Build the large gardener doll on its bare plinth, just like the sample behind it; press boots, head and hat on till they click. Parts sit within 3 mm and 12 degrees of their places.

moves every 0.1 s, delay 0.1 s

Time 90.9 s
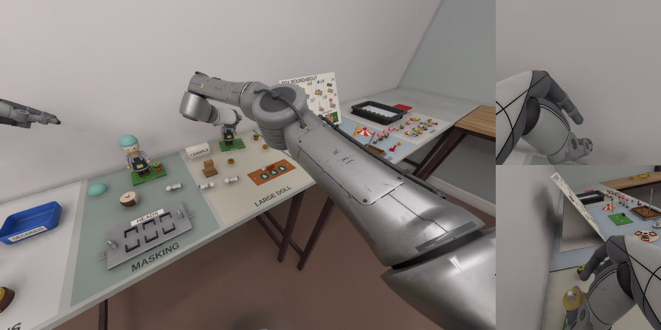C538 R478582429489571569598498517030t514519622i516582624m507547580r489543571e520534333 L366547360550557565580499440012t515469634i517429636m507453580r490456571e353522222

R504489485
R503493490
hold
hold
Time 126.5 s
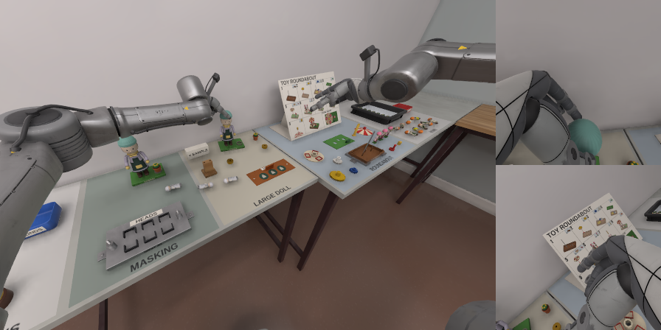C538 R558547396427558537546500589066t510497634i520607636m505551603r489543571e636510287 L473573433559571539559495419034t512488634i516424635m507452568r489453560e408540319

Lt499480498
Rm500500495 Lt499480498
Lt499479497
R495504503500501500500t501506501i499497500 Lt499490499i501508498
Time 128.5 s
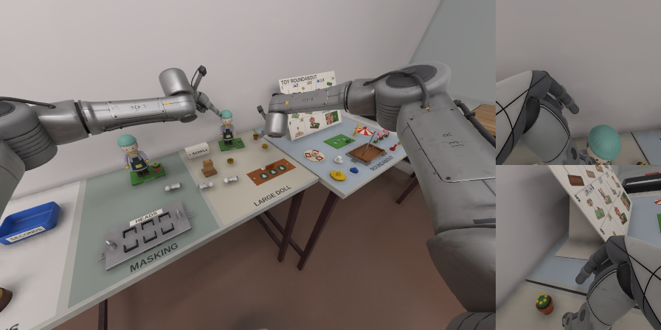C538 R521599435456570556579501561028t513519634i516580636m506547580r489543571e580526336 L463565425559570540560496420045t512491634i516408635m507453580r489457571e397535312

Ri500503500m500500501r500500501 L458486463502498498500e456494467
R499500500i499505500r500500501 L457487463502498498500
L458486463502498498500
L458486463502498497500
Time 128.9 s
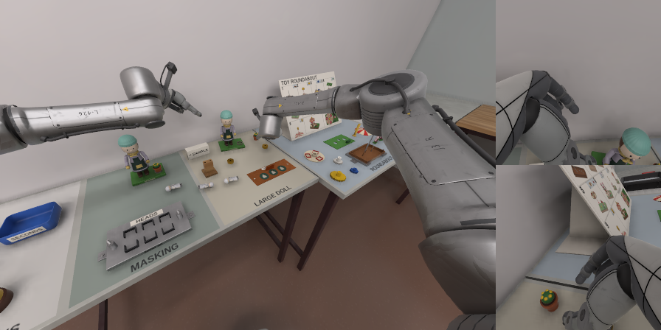C538 R519602437458571557581500559027t514520634i516581635m506547580r489543572e575529339 L446560411559567545562497422044t512490634i516408635m507453580r489457571e379532299

L457487463502498497500
L457487463503498498500e469493456
L457486463503498498500
L458486463502498498500
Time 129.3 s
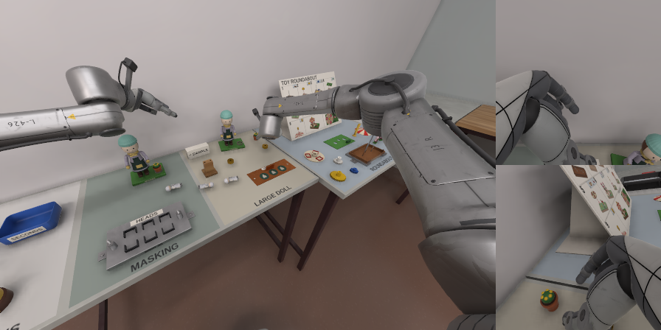C538 R519602437458571557580500559028t514520634i516581635m506547580r489543572e575530339 L429555396560563550565499424044t512490634i516408635m507453580r489457571e365531281

L458486463502498498500
L461488466502498498500
L466489470502499499500
L472491475502499499500
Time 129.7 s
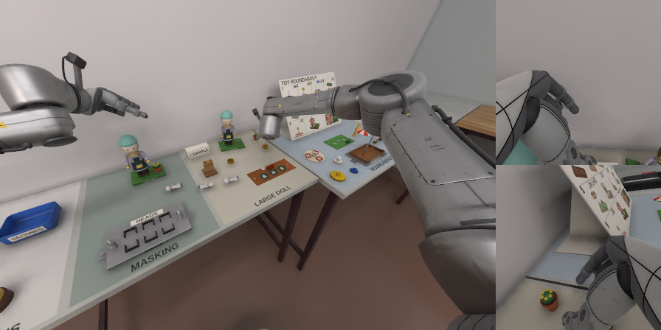C538 R519602437458571557580500559028t514520634i516581635m506547580r489543572e575530339 L412549382560559554567499426044t512490634i516408635m507453580r489457571e355528261

L478492480502499499500
L486494486
L494496493
hold
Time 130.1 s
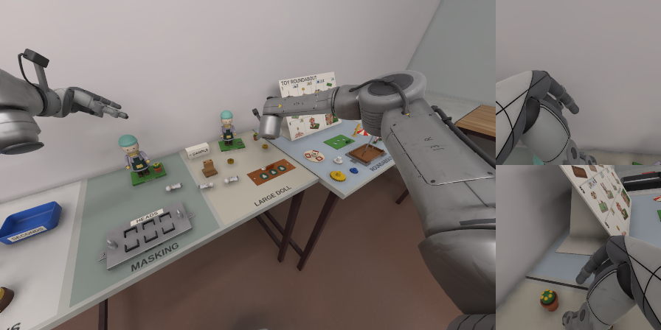C538 R519602438458571557580500559028t514520634i516581635m506547580r489543572e575530339 L404547375560557556568500427044t512490634i516408635m507453580r489457571e352526248

hold
hold
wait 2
L503499499
R502498499
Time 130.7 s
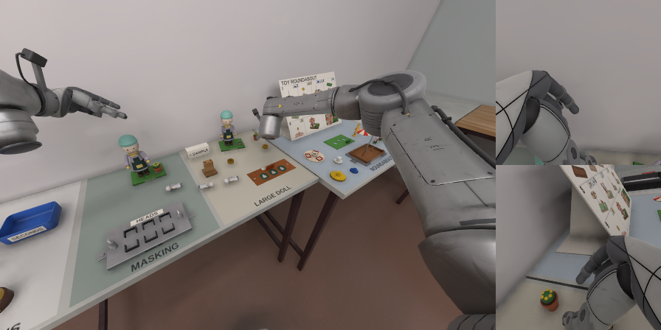C538 R519602438458571557581500559028t514520634i516581635m506547580r489543572e575530339 L404547375560557556568500427044t512490634i516408635m507453580r489457571e352526247

hold
hold
hold
R494506509
R488513518
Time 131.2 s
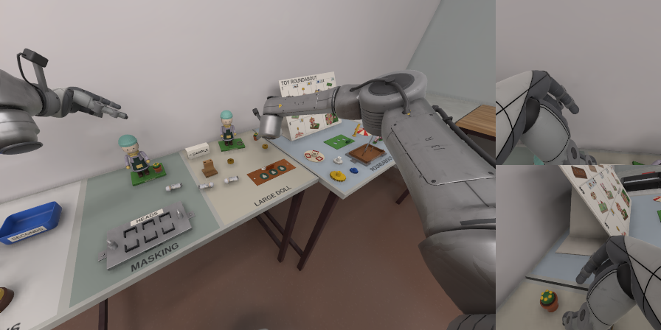C538 R519602438458571557581500559028t514520634i516581635m506547580r489543572e575530339 L404547375560557556568500427044t512490634i516408635m507453580r489457571e352526248

R485515521
R487511517
R490507513
R493504510
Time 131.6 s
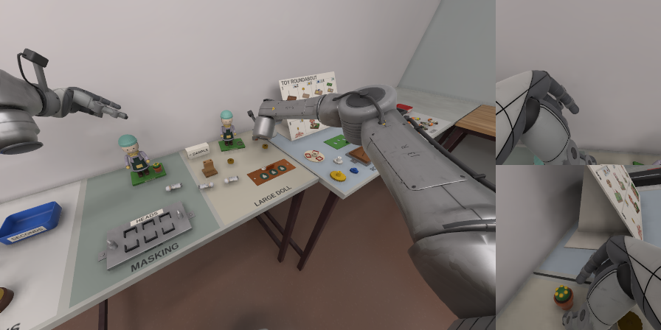C538 R514607445458571556580500559028t514520634i516581635m506547580r489543572e567537341 L404547375560557556568500427044t512490634i516408635m507453580r489457571e352526247

R497502505
hold
hold
hold
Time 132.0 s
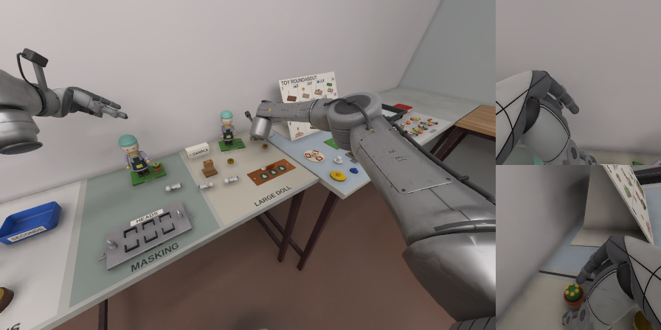C538 R511609448458571556580500559028t514520634i516581635m506547580r489543572e563540342 L404547375560557556568500427044t512490634i516408635m507453580r489457571e352526247

Rt501504500i500497500
Rt501506500i500496500
Ri500496500
Rt501504500i500496500
Rt501503500i500496500
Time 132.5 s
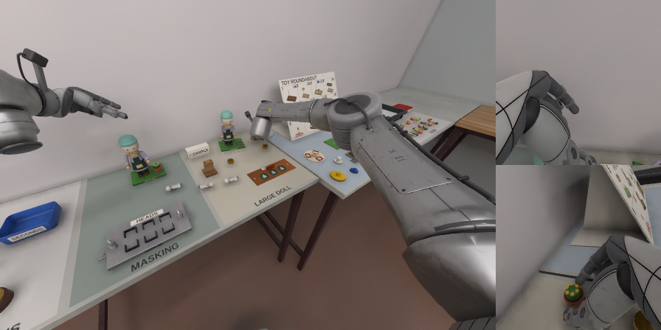C538 R511608448458571557580500559021t514526634i516578635m506547580r489543572e563540342 L404547375560557556568500427044t512490634i516408635m507453580r489457571e352526247

Rt501503500i500496500
Rt501503500i500495500
R501499499t501503500
Rt501503500i500495500
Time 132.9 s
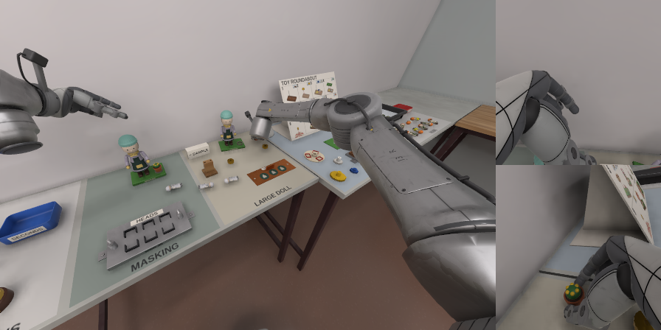C538 R511608448458571557580500559015t515529634i517573635m507547580r489543572e563540342 L404547375560557556568500427044t512490634i516408635m507453580r489457571e352526248

Rt500501500i500498500
Rt500508498i501491498m500500498r500500498
Rt501514496i502486495m500500496r500500497
Rt501516495i502484495r500500497
Rt501517495i502483495m500500497r500500497
R501495499t501517496i502484496m500500497r500500497
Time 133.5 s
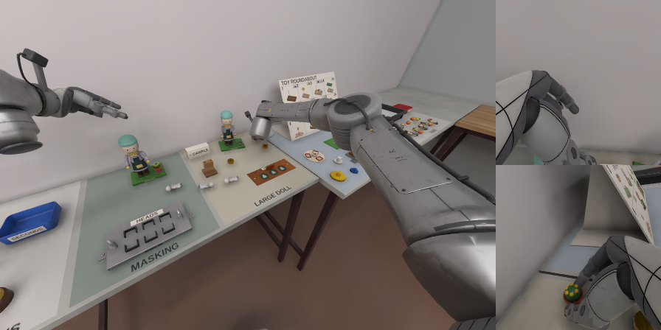C538 R511608448458571557580500559012t515530634i517571635m507547577r489543569e563540342 L404547375560557556568500427044t512490634i516408635m507453580r489457571e352526247

R501489499t501517496m500500497r500500497
R500483497500499500500t501517495m500500497r500500497
R499479493500497500500t501517495i502484495m500500497r500501497
R496477486500494500500t501516495m500500497r500501497
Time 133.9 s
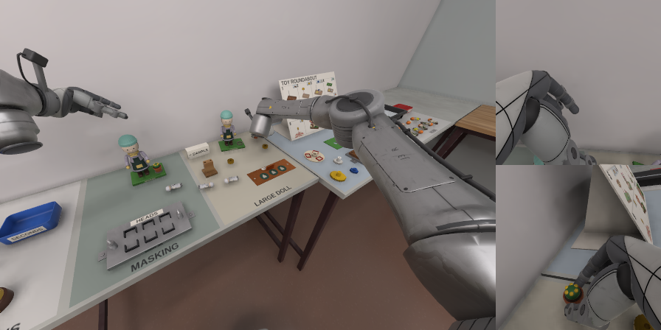C538 R511605448458571556580500560012t515531634i517571635m507547574r489544565e563538341 L404547375560557556568500427044t512490634i516408635m507453580r489457571e352526247

R492475479500490500500t501516495m500500497r500501497
R490479473500487500500t501516495m500500497
R489488470500485501500t501516495m500501498r500501498
R488499471500485501500t501516495m500501498
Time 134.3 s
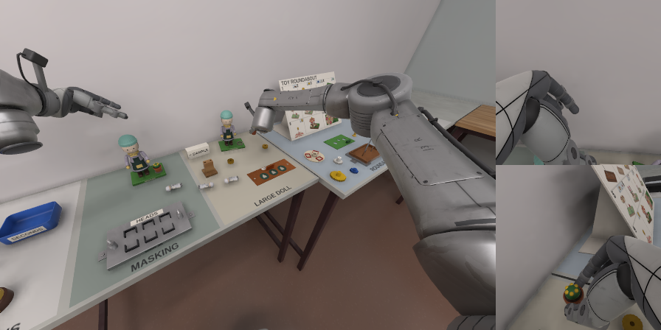C538 R508596440452571551572500569012t515531634i516571635m507547570r489545562e571530340 L404547375560557556568500427044t512490634i516408635m507453580r489457571e352526247

R489507474500486500500t501517495m500501499r500502499
R491512478500489500500t501517495m500501499
R494514482500491500500t501517495
R496510488500494501500t501516495
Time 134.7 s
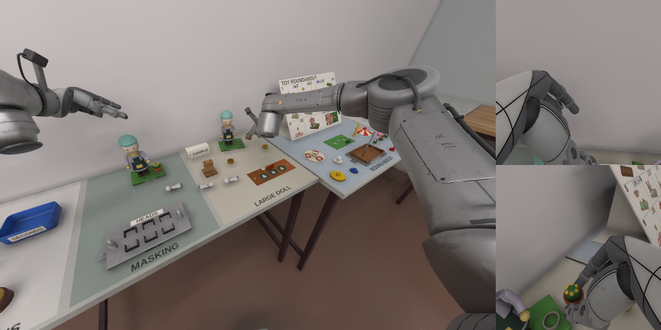C538 R503598430443571541558499581013t515531634i516571635m507548568r489547560e578528338 L404547375560557556568500427044t512490634i516408635m507453580r489457571e352526248

R499505493t501516495
Rt501516495
R501499499t501517496
Rt501517496
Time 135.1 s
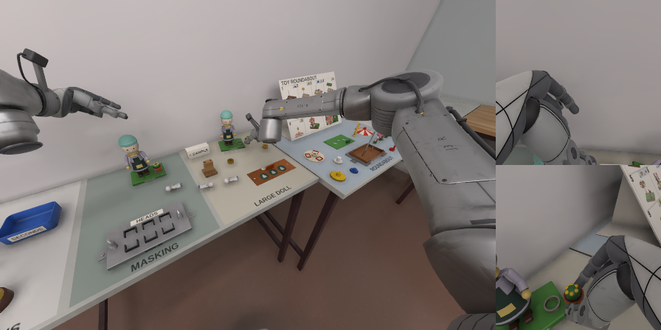C538 R502601426440570538554500584013t515530634i516571635m507549568r489547560e580529338 L404547375560557556568500427044t512490634i516408635m507453580r489457571e352526248

R496499502t501516496
R488499507t501517495
R483500510500500499500t500517495
R484501510t500517495
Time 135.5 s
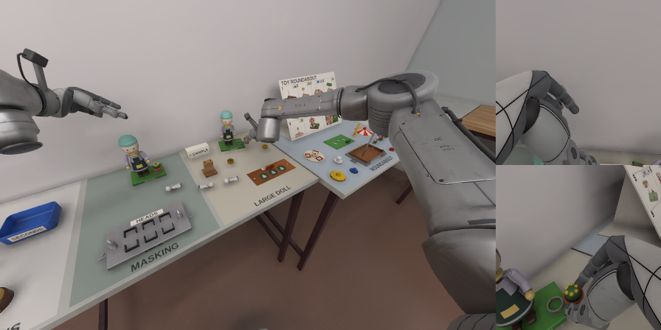C538 R499601428440570538554500584013t515530634i516571635m507549568r489547560e578530339 L404547375560557556568500427044t512490634i516408635m507453580r489457571e352526248

R487501508t500517495e479506505
R490501506t500517495
R492502505t500517495
R494504503t500517495
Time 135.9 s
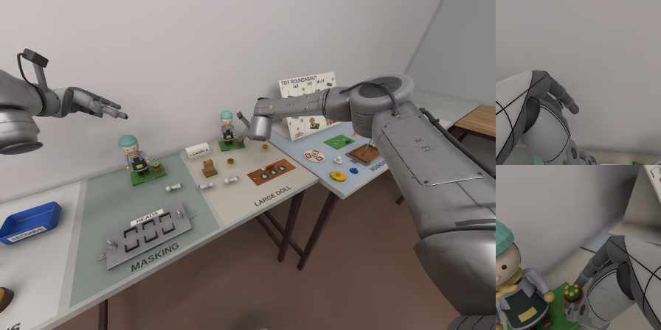C538 R493602432441571538554499584013t515530634i516571635m507549568r489547560e570531340 L404547375560557556568500427044t512490634i516408635m507453580r489457571e352526248

R497504501t500517495
R500503500t500517495
R501502499t500517495
R501502499t500517495
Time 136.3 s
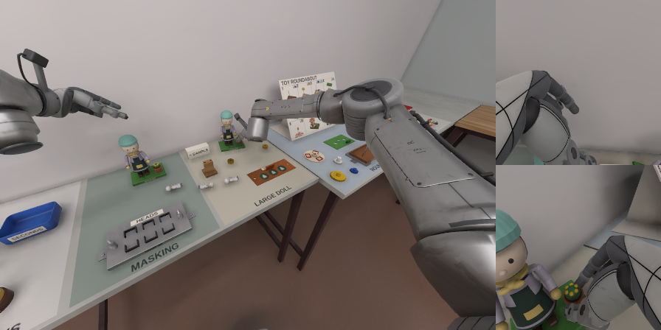C538 R491604433441571538554499584013t515530634i516571635m507549568r489547560e568533341 L404547375560557556568500427044t512490634i516408635m507453580r489457571e352526248

R501503498t500517495
R502503499t500517495
Rt500517495
R501500499t500517495
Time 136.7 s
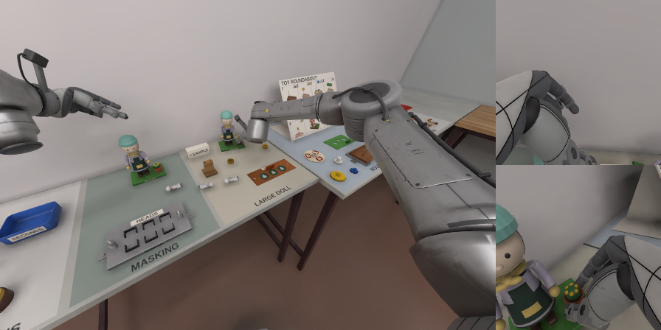C538 R491605433441571538554499584013t515530634i516571635m507549568r489547560e568534341 L404547375560557556568500427044t512490634i516408635m507453580r489457571e352526248

Rt500517495
Rt499517495
Rt499517495
R501500499t499517495
R501501499t499517495
R501502499t499517495
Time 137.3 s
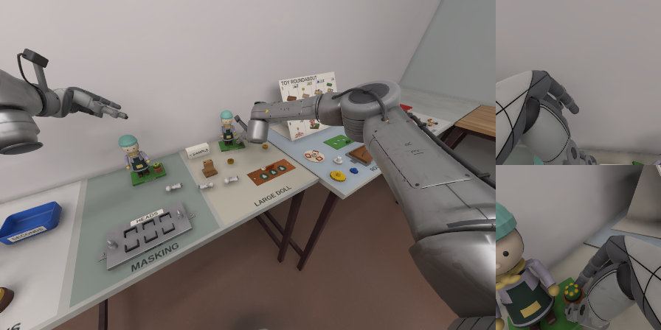C538 R491606433441571538554499584013t515530634i516571635m507549568r489547560e568534341 L404547375560557556568500427044t512490634i516408635m507453580r489457571e352526248

Rt499517495
Rt499517495
Rt499517495
Rt499517495
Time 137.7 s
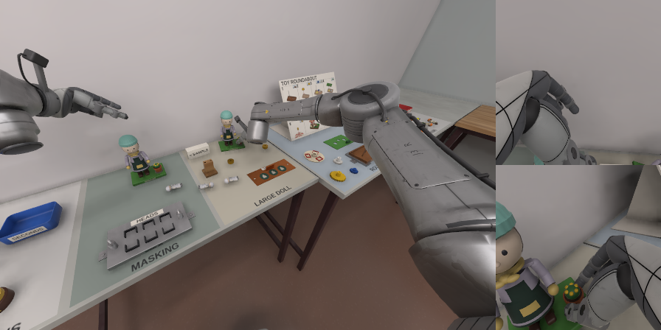C538 R491606433441571538554499584013t515530634i516571635m507549568r489547560e567535341 L404547375560557556568500427044t512490634i516408635m507453580r489457571e352526248

Rt499517495
Rt499517495i503484495
Rt499517495
Rt499517495
Rt499508498i501492498
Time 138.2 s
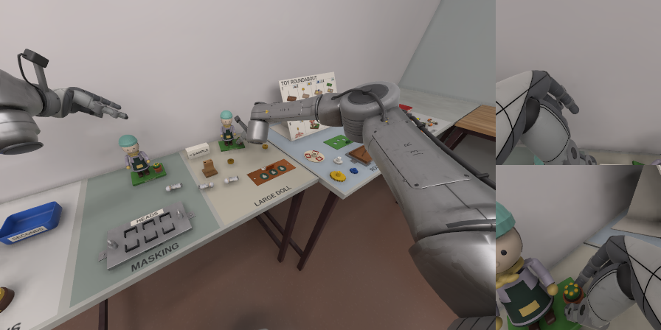C538 R491606433441571538554499584013t515530634i517571635m507549568r489547560e567535341 L404547375560557556568500427044t512490634i516408635m507453580r489457571e352526248

Rt500499500i499500500
Ri499500500
Ri500501500
Rt500499500i500501500
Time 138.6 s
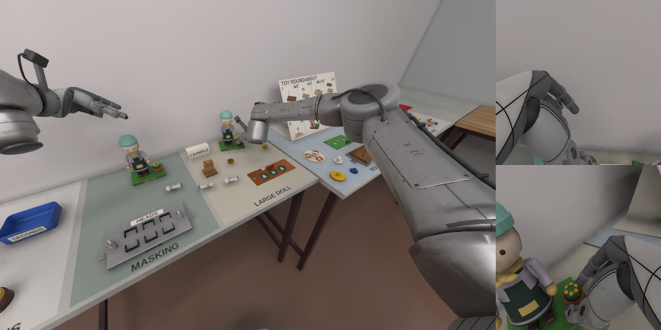C538 R491606433441571538554499584015t515529634i516572635m507549568r489547560e567535341 L404547375560557556568500427044t512490634i516408635m507453580r489457571e352526248

hold
Rt499495500i500505500m500500501
Rt499493500i500507500m500499506r500498505
Rm500498508r500497507
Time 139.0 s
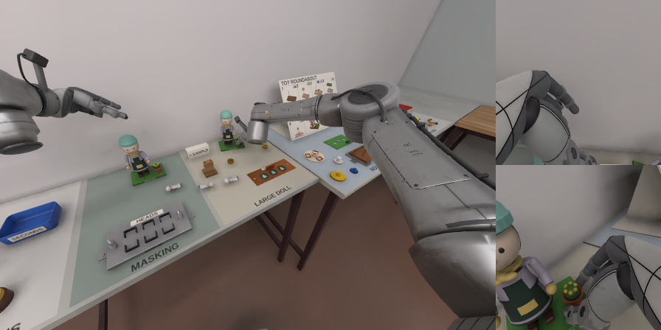C538 R491606433441571538554499584019t515526634i516575635m507549568r489547560e567535341 L404547375560557556568500427044t512490634i516408635m507453580r489457571e352526248

Rm500498508r500498508
Rm500500506r500499506
Rm500500504
R505497497m500501503r500499502
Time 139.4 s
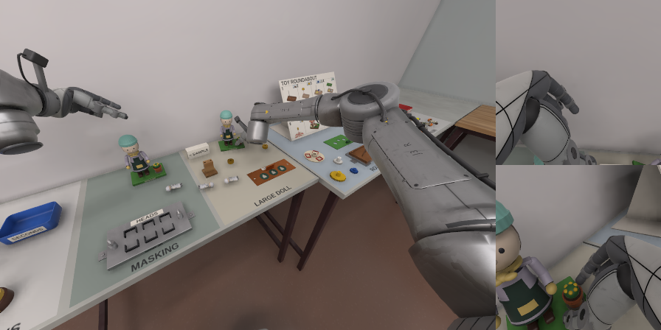C538 R491606433441571538554499584026t514521634i516580635m507547578r489544569e567535341 L404547375560557556568500427044t512490634i516408635m507453580r489457571e352526248

R510493493m500500502r500500501
R516489489r500500501
R520486485
R522483481500497501500
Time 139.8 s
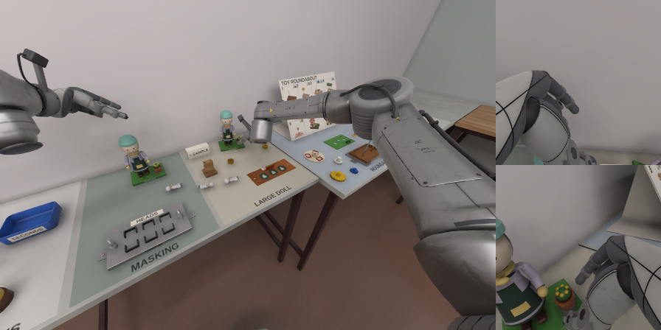C538 R496603430441571539554499584026t514521634i516580635m507547580r489544571e572532340 L404547375560557556568500427044t512490634i516408635m507453580r489457571e352526248

R521481476501493502500
R520481471501488503500
R518482468501485503500
R515483469500484504500e535486483
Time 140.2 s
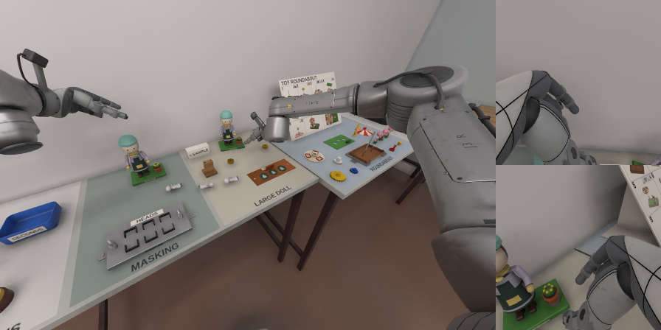C538 R504596420435569533544499590026t514521634i516580635m507547580r489544571e586526336 L404547375560557556568500427044t512490634i516408635m507453580r489457571e352526248

R512486473500486504500e526487485
R510488478500488503500
R509491482500490502500
R506493487500493502500
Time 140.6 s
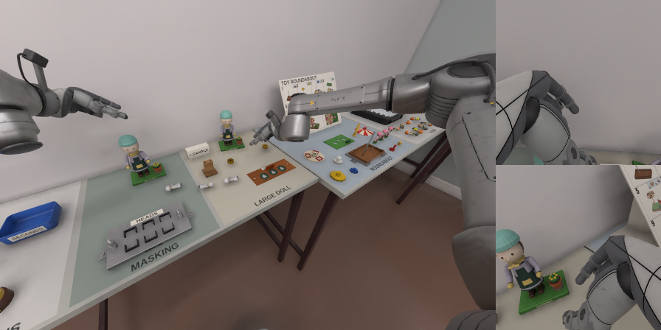C538 R508590410427566520527500596026t514521634i516580635m507547580r489544571e599521329 L404547375560557556568500427044t512490634i516408635m507453580r489457571e352526248

hold
R501499497
hold
hold
hold
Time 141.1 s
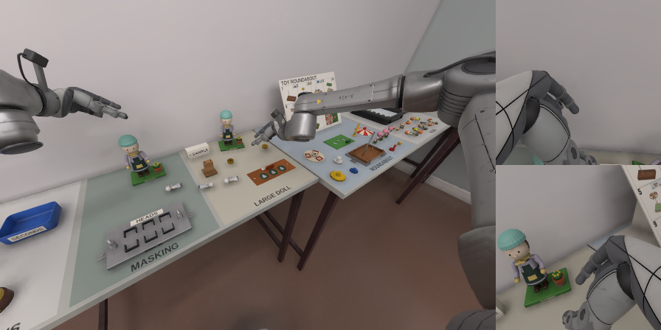C538 R509589407426565517523500597026t514521634i516580635m507547580r489544571e602519327 L404547375560557556568500427044t512490634i516408635m507453580r489457571e352526248

hold
R501500499
hold
hold
R500500499
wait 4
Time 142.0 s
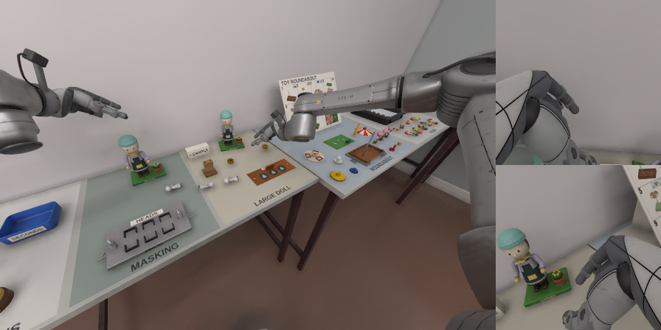C538 R509590407426565517523501597026t514521634i516580635m507547580r489544571e602519327 L404547375560557556568500427044t512490634i516408635m507453580r489457571e352526248

hold
hold
hold
hold
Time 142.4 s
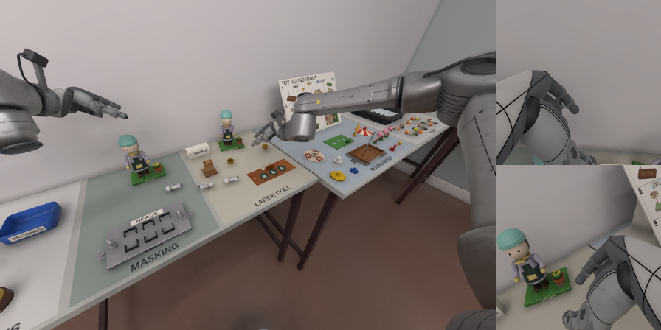C538 R509590407426565517523501597026t514521634i516580635m507547580r489544571e602519327 L404547375560557556568500427044t512490634i516408635m507453580r489457571e352526248

hold
hold
hold
hold
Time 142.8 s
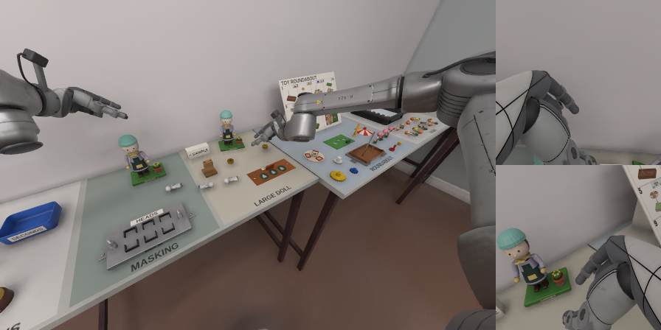C538 R509590407426565517523501597026t514521634i516580635m507547580r489544571e602519327 L404547375560557556568500427044t512490634i516408635m507453580r489457571e352526248

done
